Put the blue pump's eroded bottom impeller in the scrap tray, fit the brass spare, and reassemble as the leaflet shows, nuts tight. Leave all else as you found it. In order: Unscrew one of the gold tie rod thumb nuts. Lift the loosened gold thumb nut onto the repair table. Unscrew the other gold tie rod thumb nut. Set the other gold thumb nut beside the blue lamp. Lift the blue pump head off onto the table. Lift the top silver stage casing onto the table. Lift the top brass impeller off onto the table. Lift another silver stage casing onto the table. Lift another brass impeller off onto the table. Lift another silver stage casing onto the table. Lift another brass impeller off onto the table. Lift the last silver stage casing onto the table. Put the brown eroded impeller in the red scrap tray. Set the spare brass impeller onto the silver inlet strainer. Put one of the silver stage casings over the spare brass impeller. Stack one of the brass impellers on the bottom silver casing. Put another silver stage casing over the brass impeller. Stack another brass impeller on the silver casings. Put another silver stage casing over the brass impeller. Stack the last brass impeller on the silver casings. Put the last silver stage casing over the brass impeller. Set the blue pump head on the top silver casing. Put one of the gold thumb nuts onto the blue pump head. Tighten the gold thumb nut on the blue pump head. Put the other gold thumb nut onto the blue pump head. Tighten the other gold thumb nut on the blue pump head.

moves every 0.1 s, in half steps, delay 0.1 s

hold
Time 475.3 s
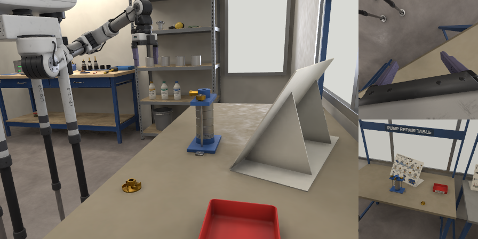C516 R464520548500600500560500580110e391491592

Re507514502
Re518532502
Re524544502
Re520536501
hold
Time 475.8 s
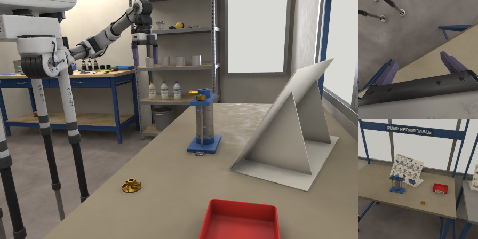C516 R464520548500600500560500580110e395498593

hold
hold
hold
B505498500
B517493500
B531488500
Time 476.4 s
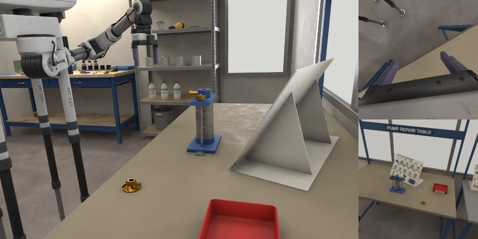C516 R465520547500600500560500580110e397498590

B540484500
B541483500
B533487500
B518493500
hold
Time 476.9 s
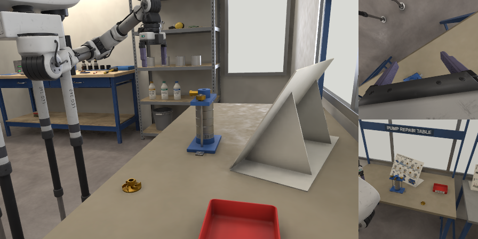C516 R476520528499600501560500580110e407498574

hold
hold
hold
hold
hold
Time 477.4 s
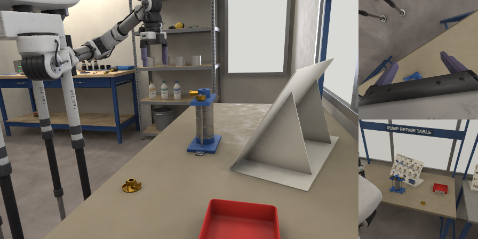C516 R476520529500600500560500580110e407498574

R501500497500504500460
R513502484500524500460e500472496
R526506467500546500460e505438485
R537506455500566500460e514422475
R543508448500578500460e532440471
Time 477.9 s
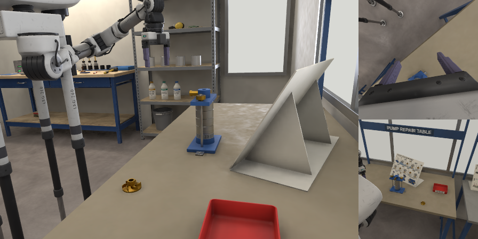C516 R480521524499600500578500563080e409488571

R546508445499582498463e552482474
R547510442499584498500e566512476
R545510443499584498500e558500472
R545510443499584498500e554490467
R544508445500584500500e558502466
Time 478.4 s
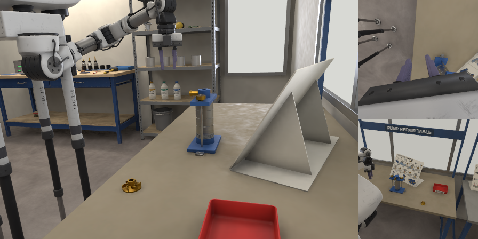C516 R492523509500600500599500489036e424485563

R546508445500584500500e563518464
R548510444499584498500e563522462
R545510443499584498500e559518459
R543510444499584498500e548496457
R545510443499582498500e543488454
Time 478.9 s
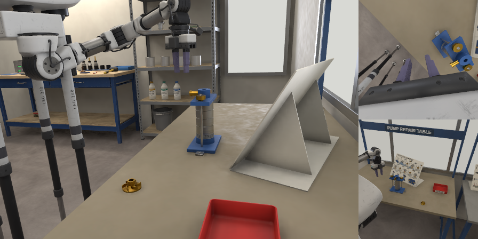C516 R504526493499600500561500421036e440488551

R546508445499582498500e548502450
R546508445499584498500e550516450
R546510445499584498500e549520448
R544510445499582498500e546514445
R535508455502568499500e532508454
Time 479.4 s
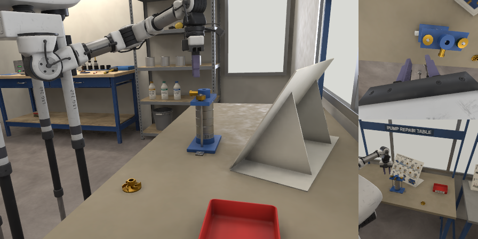C516 R517528478500600500487499401036e453490537

R524506468502550499500
R513502483499526498500
hold
hold
R500500500500500500500
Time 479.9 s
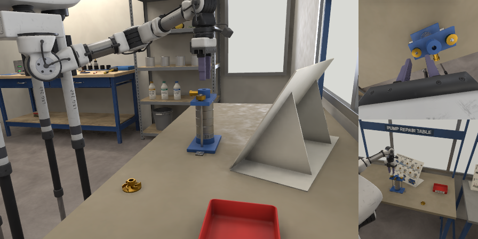C516 R521529472500600500457500410036e456491532

hold
R504510500500504500500
R509524501500510500500
R509534501500514500500
R504538500500514500500
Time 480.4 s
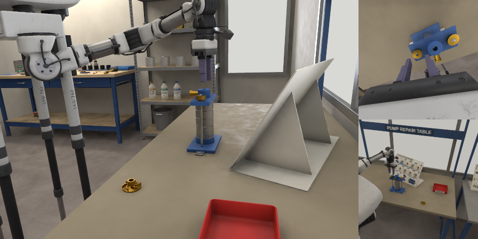C516 R522533472500600500452500412036e457494532

R503536501500512500500e498514507
R500534500500510500500
R500526500500508500500
hold
hold
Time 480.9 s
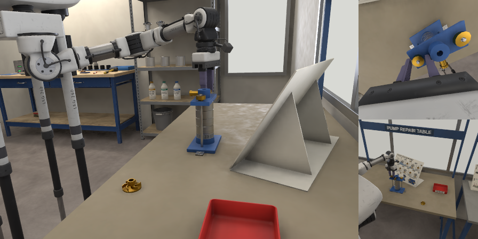C516 R523541472500600500444500417036e457498533

R500498500500500500483
hold
R500500500
hold
hold
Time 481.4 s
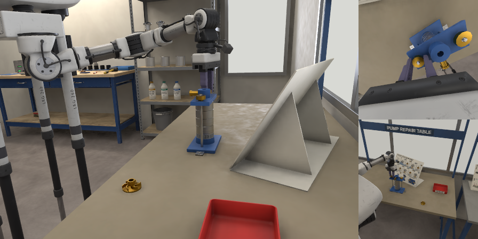C516 R523541472500600500444500417028e457498533

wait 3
R500500500500454500500
R500500500500406500500e498492501
R500500500500390500500
R500500500500390500500e496488501
R500500500500390500500
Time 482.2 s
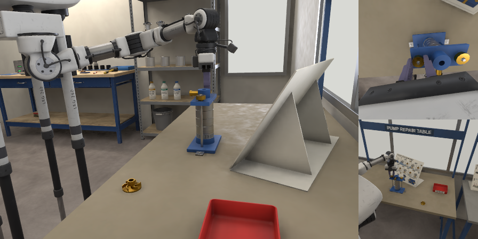C516 R523541472500600500506500400028e457496533

R500500500500390500500e496488501
R500500500498390501500
R500500500498390501500e499486498
R499500498498388501500
R499500498498388501500e497484499
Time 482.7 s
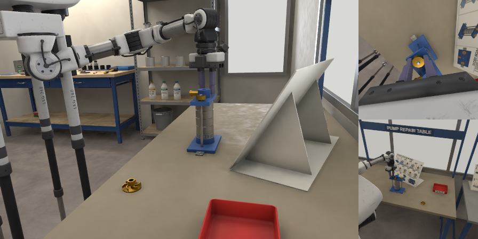C516 R523541472500600500589500455028e456493533

R499500498498390501500
R499500498498390501500e496484500
R501500497499390503500
R501500497499390503500e498484494
R501500497498390501500
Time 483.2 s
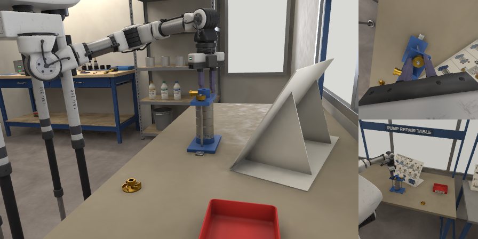C516 R522541472500600500584500555028e455488533

R501500497498390501500e497482497
R501500497498390501500
R501500497498390501500e496482495
R501500497498390501500
R501500497498390501500e496482495
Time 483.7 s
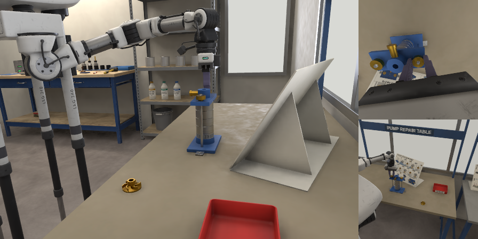C516 R522541472500600501495499600028e454484532

R502500499498390501500e500498500
R502500499498388501500
R502500499498388501500
R502500499498390501500e500508504
R502500499498390501500
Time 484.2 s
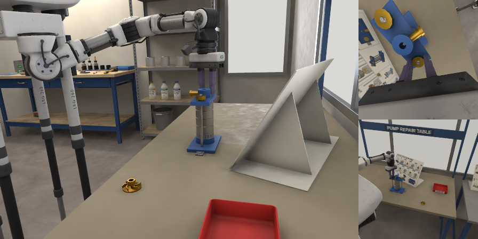C516 R522541472500600501411499545028e454483531

R502500499500398500500
R500500500500436500500
R500500500500476500500
hold
hold
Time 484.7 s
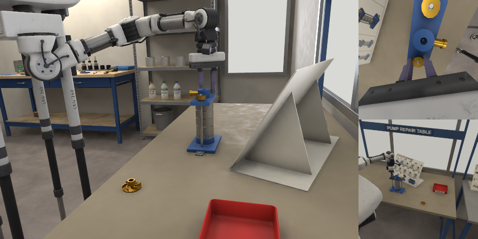C516 R523541472500600500401500487028e454482531

R500500500500500500510
R500500500500500500508
hold
hold
R500500500500508500500
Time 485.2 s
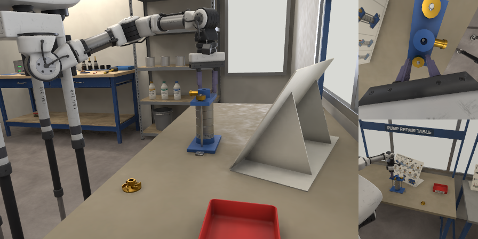C516 R523541472500600500401500486036e454482531

R500500500500548500500
R500500500500588500500e502516506
R500500500500606500500
R500500500499610498500e505514502
R500500500499610498500
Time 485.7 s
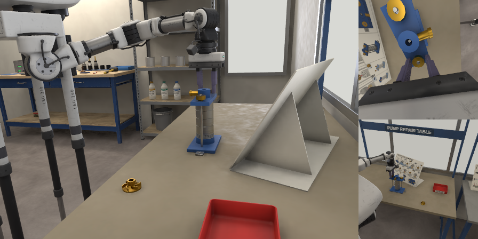C516 R523541472500600500419500559036e455486532

R500500500502610499500e503518503
R500500500502610499500e504516500
R500500500500610500500
R500500500500610500500e503512501
R500500500500610500500
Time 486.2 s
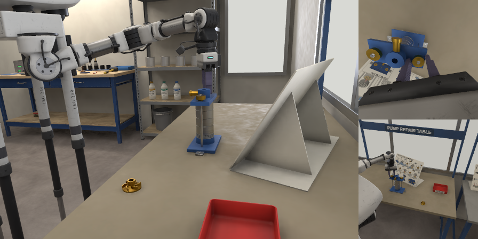C516 R523541472500600500510500600036e456491533

R500500500502610499500e503514501
R500502500502610499500
R500500500500612500500e504510499
R500500500500612500500
R500500500499610498500e501508502
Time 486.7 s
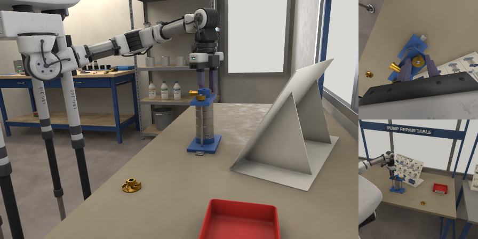C516 R523541472500600500591500541036e457495533

R500500500499610498500
R501500502500610500500e502508499
R500500500500610500500
R500500500501610497500e504508499
R500500500499610498500
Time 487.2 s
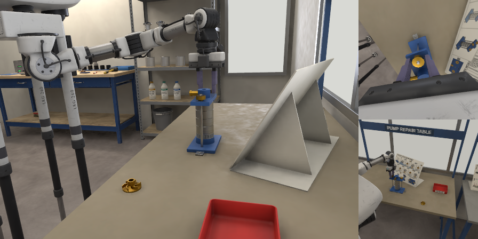C516 R523541472500600500581500442036e457497533

R500500500500610500500e502506499
R500502500500602500500
R500500500500564500500
R500500500500522500500
hold
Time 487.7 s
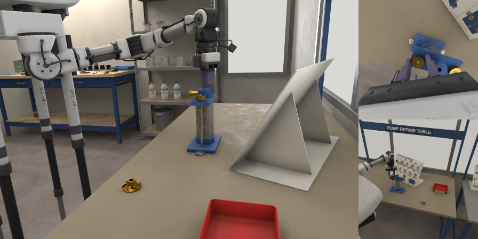C516 R523541472500600500524500403036e458499533

R500500500500500500483
hold
hold
hold
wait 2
R500500500500492500500
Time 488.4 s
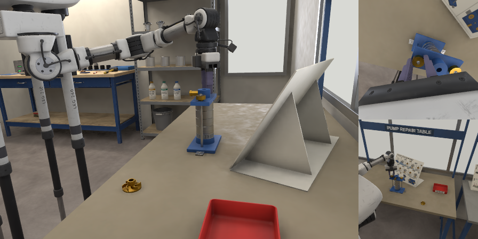C516 R523541472500600500524500403029e458499533

R500500500500454500500e498492501
R500500500500412500500
R500500500500394500500e498490501
R500500500500390500500
R500500500500390500500e496486501
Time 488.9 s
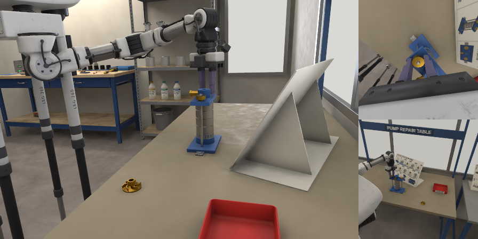C516 R523541472500600500584500446029e457497533

R500500500500390500500
R500500500500388500500e499488498
R500500500499388503500
R500500500498390501500e501490497
R500500500500390500500
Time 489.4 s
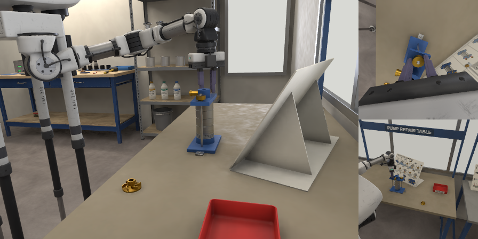C516 R523541472500600500589500546029e456494533

R500500500501390502500e499484496
R500500500499390503500
R502500499498390501500e497488499
R502500499498390501500
R502500499498390501500e497482497
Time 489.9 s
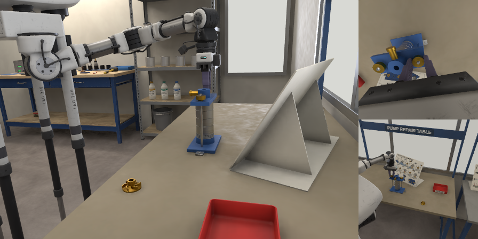C516 R522541472500600500505500600029e456491533

R502500499498390501500
R502500499498388501500e497482497
R502500499498388501500
R502500499498390501500e497482497
R502500499500390500500
